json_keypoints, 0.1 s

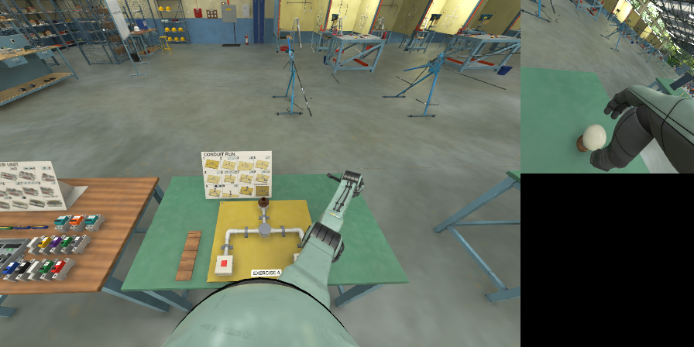R 705 -470 118, -1 1 -100, 62 -78 -1, 79, tips 19 7 148, 31 104 149, 8 105 149, -13 49 80. Base. Head 0 45. Camera 111 0 891, 71 0 -71, 0 -100 0
{"arm": {"points": [705.6, -470.9, 238.4, 674.3, -431.6, 118.8, 735.6, -508.8, 118.0], "thumb": [19.2, 7.1, 148.5], "index": [30.6, 104.5, 149.5], "middle": [7.9, 104.9, 149.3], "ring": [-13.3, 48.6, 79.7]}, "base": [0.0, 0.0, 0.000], "head": [-0.001, 0.784]}

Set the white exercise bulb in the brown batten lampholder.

{"arm": {"points": [705.6, -470.2, 230.2, 675.8, -433.6, 110.2, 734.3, -507.4, 110.2], "thumb": [19.2, 11.1, 148.5], "index": [30.6, 100.5, 149.5], "middle": [7.9, 101.9, 149.3], "ring": [-13.3, 48.5, 78.9]}, "base": [-0.1, 0.0, 0.000]}
